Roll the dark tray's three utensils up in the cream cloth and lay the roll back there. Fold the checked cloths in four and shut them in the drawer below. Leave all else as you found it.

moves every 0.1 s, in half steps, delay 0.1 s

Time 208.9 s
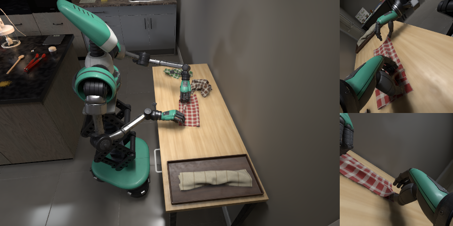C545 R516738477572569495569428495023t515528624i521566626m504566625r487566621l472568609e403719420 L522741538500600500506500600055t515488624i521418625m504418625r488417621l472416609e449691588

R494500499 L500500509
R496500500 L499500506
hold
hold
hold
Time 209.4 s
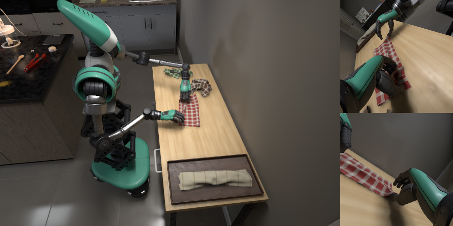C545 R515738477572569495569428495023t515528624i521566626m504566625r487566621l472568609e402719419 L522741540500600500506500600055t515488624i521418625m504418625r488417621l472416609e448691589

R491498500 L500494500
R483498499 L500486500
R475496498 L501476503
R471494496 L499470506
R468490494 L499462508
R469486491501498503500 L498458510500496500500e500484520
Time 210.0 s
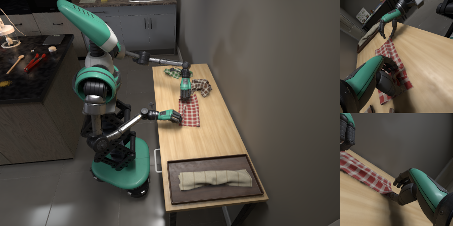C545 R510737476572569495569428495023t515528624i521566626m504566625r487566621l472568609e399718418 L522737540500600500506500600055t515488624i521418625m504418625r488417621l472416609e449690590

R472476483499496506500 L494452515500490500500
R474464475500492511500 L489448519500486500500
R475448467500492511500e495458437 L482442525500484500500
R477440463500492511500e500452430 L478438530500482500500
R482446466500492509500 L479448528499486502500
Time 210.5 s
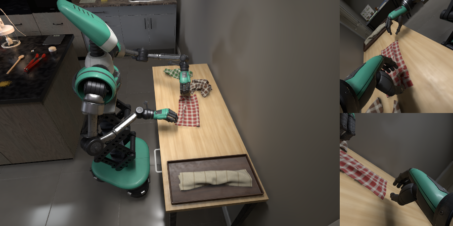C545 R503730471568574498574432499023t515528624i521566626m504566625r487566621l472568609e395712408 L520725545501600500497500600055t515488624i521418625m504418625r488417621l472416609e446687598

R487460475501494507500 L485464519499490502500
R495478487 L493480510
R498492495
hold
L500500500
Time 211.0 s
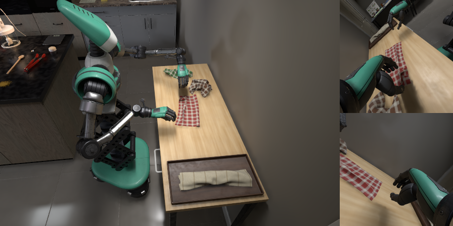C545 R500721466564577501577436502023t515528624i521566626m504566625r487566621l472568609e396704398 L516716549500600500489500599055t515488624i521418625m504418625r488417621l472416609e442685604

R502500501t500502500i500495499m500498500r500498500l500497500 Lt500497500i500503500m500502500r500503500l500503500
R507500510498498504500t500505500i500493499m500495500r500495500l500495500 L500504496500502500500t500494500i500505500m500505500r500505500l500506500
R513502521499494508500l500495500 L501510492500504500500i500505500
R520502533499490513500t500504500i500495500m500495500r500495500l500495500 L504518486500506500500t500496500i500505500m500505500r500505500l500505500
R526504540498488514500t500504500i500496500m500495500r500495500l500495500 L506522485500508500500t500496500i500505500m500505500r500505500l500506500
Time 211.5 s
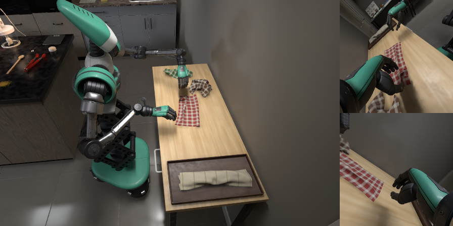C545 R501722469561579502579439504013t515532624i521559625m504561625r487562621l472563609e398705399 L516717548500600500491500600045t515483624i521423625m504422625r488422621l472421609e442685603

R527504543497486516500t500504500i500496500m500495500r500495500l500495500 L506524485500508500500i500505500m500505500r500505500
R526506540498486519500t500504500i500495500m500495500r500495500l500494500 L505522485500510500500t500496500i500505500m500505500r500505500l500505500
R524506539498486519500t500504500i500496500m500495500r500495500l500494500 L504522486500510500500t500496500i500505500m500505500r500505500l500505500
R524508539499486517500t500504500i500495500m500495500r500495500 L504520486500508500500t500496500i500505500m500505500r500505500l500505500
R522508538497486516500t499504500m500496500r500496500 L503520488500508500500t500496500i500505500m500505500r500505500l500505500
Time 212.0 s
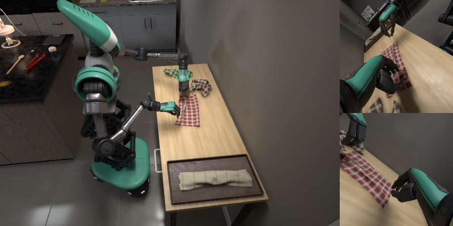C545 R508724480548588507586452515001t516538624i521553625m504554625r487554622l472555609e412709404 L518724544500600500499500600033t515478624i521431625m504430625r488430621l472429609e445687599

R523508537497488516500t499504500 L503520488500508500500t500496500i500505500m500505500r500505500l500505500
R522508534498488519500t500503499i500498499 L502518490501510498500t500496500i500505500m500505500r500505500l500505500
R520508533498486519500t501511496i499493497m500497498 L501518492501508498500t500496500i500505500m500505500r500505500l500505500
R519510530497488516500t502519492i499489495m500494497 L500518491t500496500i500505500m500505500r500505500l501505500
R518512532496490514500t501512496i499493498m500497499 L500518491t500496500i500505500m500505500r500505500l501505500
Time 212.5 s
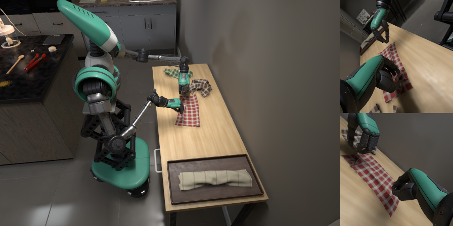C545 R512726488534594509590465525000t515541624i521551625m504551625r487551622l472553609e425711410 L519728542500600500506500600021t515473624i521438625m504437625r488437622l472436609e447688595

R518516532497490512500t501502499i500497499m500499500e541498525 L501516494t500496500i500505500m500505500r500505500l500505500
R520516533495490511500i500497499 L501516494t499495500i500505500m500505500r500505500l500505500
R519518530494490513500i500497499 L501518494t499495500i500505500m500505500r500505500l500505500
R517518530496490514500 L501516494t500495500i500505500m500505500r500505500l500505500
R516520527496492514500 L500516496t500495500i500505500m500505500r500505500
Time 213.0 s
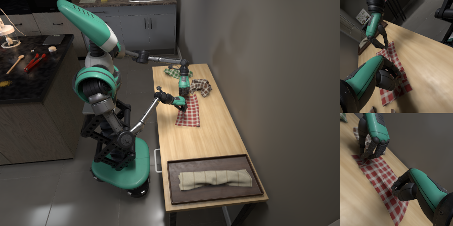C545 R517731497520598507591479536000t515541624i521551626m504549625r487551622l472553609e436711417 L519733540500600500506500600006t515466624i521446626m504445625r488445622l472444609e447689593

R514520524494492513500 L498514495t500495500
R512518518494490513500 L498514495t500495500
R511516514497492512500 L500514496t500495500m500501500
R506516511498494510500 L500514496t500497499i500503499m500501500r500502500l500501500
R503516508497498507500 L500512496t501489496i499509497m500504499r500504500l500504500
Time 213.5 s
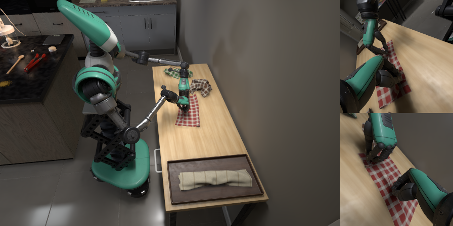C545 R520736502510599504590490543000t515541624i521551626m504549625r487551622l472553609e443710424 L519737539500600500506500600000t515461625i521449626m504449625r488449622l472447609e447691592

R502516505497498507500 L499512497t502481492i499514494m501506497
R503516503497500507500 L499512497t503475489i498517493m501507497
R503514503497500507500t501507498i499495498r500496500l500496500 L499512497m501506497
R503514503498500505500t502517494i499489496m500496498 L501510498m500506497
R501512503498500505500t503525489i498485494m500494497 L501508498
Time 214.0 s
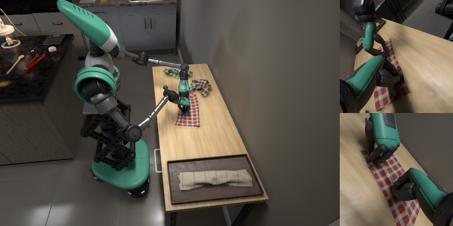C545 R520740504502600501590498544000t515542624i521551625m504549625r487549622l472552610e445710427 L519741538500600500506500600000t514456623i522452625m505451625r488453622l472451609e447692591

R500508500 L501506498
R500502500i499485493
hold
Ri503484493
hold
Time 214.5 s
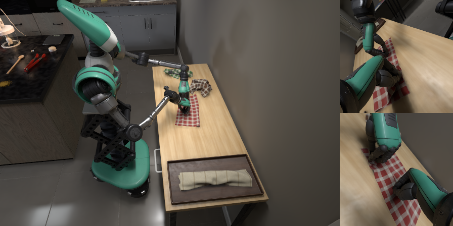C545 R520742504500600500590500544000t512544623i517552626m503549625r487547622l472549609e446710428 L519742537500600500506500600000t513456623i522452625m504452625r488453622l472451609e447692590

hold
R500500500
R500502500
R500504500
R500506500
R498506499
R498504499
R498506499
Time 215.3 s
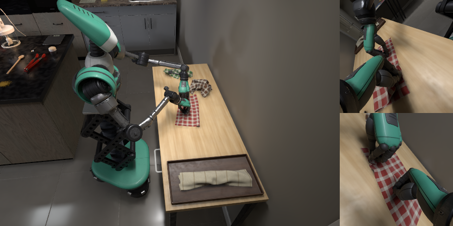C545 R521743504500600500590500544000t512544623i517552626m503549625r487547622l472549609e445710428 L519742537500600500506500600000t513456623i522452625m504452625r488453622l472451609e447692590

hold
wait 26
L500502500
hold
hold
L500502500
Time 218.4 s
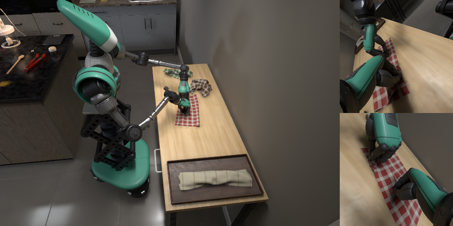C545 R521743504501600500590499544000t512544623i517552626m503549625r487547622l472549609e445710428 L519742537500600500506500600000t513456623i522452625m504452625r488453622l472451609e447692590

hold
hold
hold
L500502500
hold
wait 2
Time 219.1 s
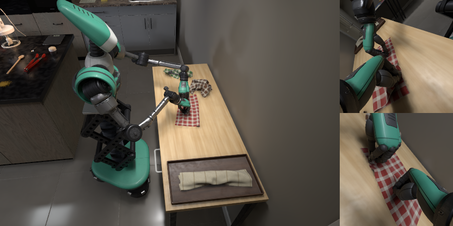C545 R521743504501600500590499544000t512544623i517552626m503549625r487547622l472549609e445710428 L519742537500600500506500600000t513456623i522452625m504452625r488453622l472451609e447692590

hold
L500500504
L500500509
L501502512
L501502512
L501502512
R500504500 L501502512
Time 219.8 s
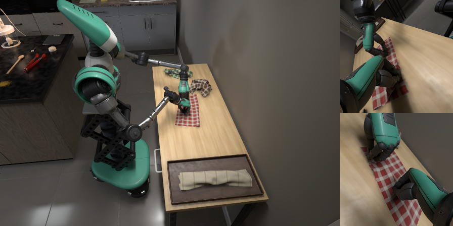C545 R521743504501600500590499544000t512544623i517552626m503549625r487547622l472549609e445710428 L519742539500600500506500600000t513456623i522452625m504452625r488453622l472451609e446692591

L500502511
L500502511
R498506499 L501502512
L501502512
R498504499 L501502512
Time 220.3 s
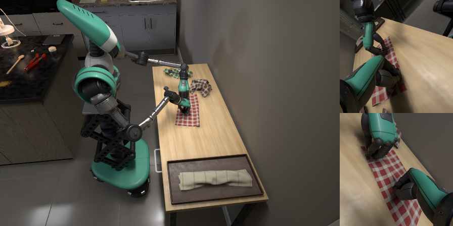C545 R521743504501600500590499544000t512544623i517552626m503549625r487547622l472549609e445710428 L519743542500600500506500600000t513456623i522452625m504452625r488453622l472451609e446692592

L501502512
R500506500 L501500512
L501500512
L501502512
R498504499 L501502512
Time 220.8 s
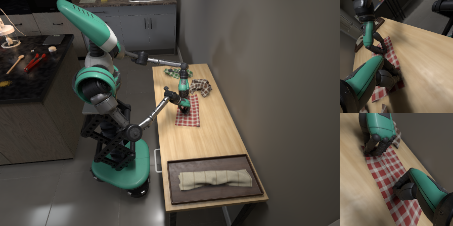C545 R521743504501600500590499544000t512544623i517551625m503549625r487547622l472549609e445710428 L519743545500600500506500600000t513456623i522452625m504452625r488453622l472451609e445692593

L501500512
L500502511
R500506500
hold
hold
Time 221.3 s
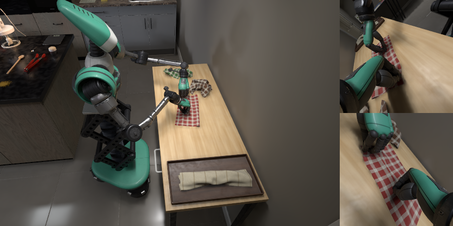C545 R521743504501600500590499544000t512544623i517552626m503549625r487547622l472549609e445710428 L519743547500600500506500600000t513456623i522452625m504452625r488453622l472451609e445692594

L502490501
R498504499 L501480503
L502468505
L500462509
L501458513
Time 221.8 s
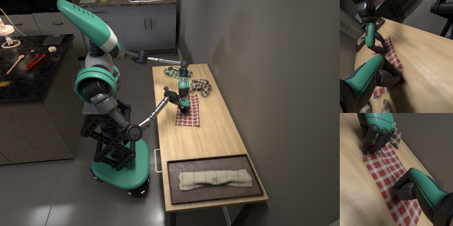C545 R521743504501600500590499544000t512544623i517551625m503549625r487547622l472549609e445710428 L519739548500600500506500600000t513456623i522452625m504452625r488453622l472451609e445691595

L500460515
R500506500 L500462520t503490497i499505498m500501499r500496500l500496500
L499464526t502496498i500501499m500499500
L501466533t501501500i500499500m500498500
R498504499 L500470535
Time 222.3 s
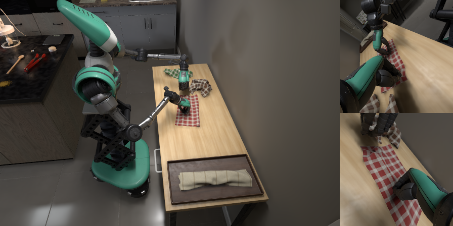C545 R521743504501600500590499544000t512544623i517551625m503549625r487547622l472549609e445710428 L519729552501600500506500600000t514456623i522450626m504450625r488450622l472448609e445688598

L500478530t500500499
R498506499 L499486522m500501500
L501492512i500502499
hold
Lt501498500
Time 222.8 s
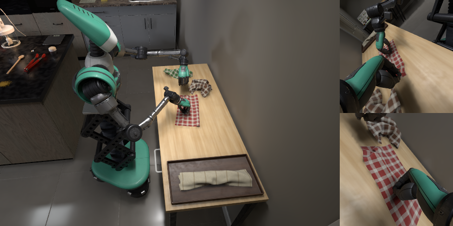C545 R521743504501600500590499544000t512544623i517551625m503549625r487547622l472549609e445710428 L519724559500600500506500600000t514458623i522449626m504450625r488449622l472447609e444685601

hold
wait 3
L500502500
hold
hold
hold
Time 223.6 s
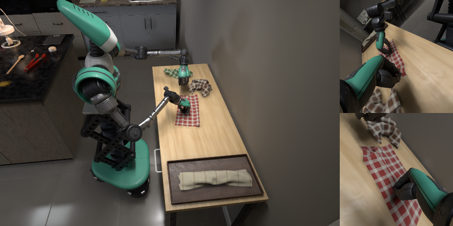C545 R521743504501600500590499544000t512544623i517551625m503549625r487547622l472549609e445710428 L519724559500600500506500600000t514458623i522449625m504450625r488449622l472447609e444685601

R500478500t505518492i503486495m501497498r500502500l500502500
R500456500t504502498i503498499m501507501r500508500l498509501
R502438501t502483501i502516501m500516500r500518501l499521501
R500436496501502498500t501477502i500519501m500524503r500519500l500522500
R498444479501506494500t501479502i500518500m500516500r501513500l502515499
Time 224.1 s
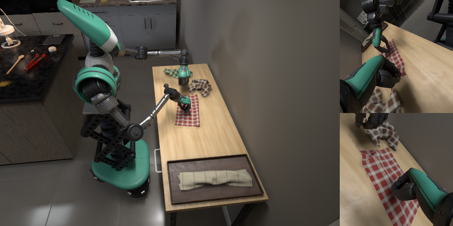C545 R521736504500600500590500544000t514542622i521553626m504555625r487555622l470558610e447709428 L519724559500600500506500600000t514458623i522449625m504450625r488449622l472447609e444685601

R496458459501510492500i500510499m501509500r501509499l501507499 Li499503500
R494470434503512493500r500507500l501503499
R493474412504512491500
R492478396504510491500
R491482391502510490500
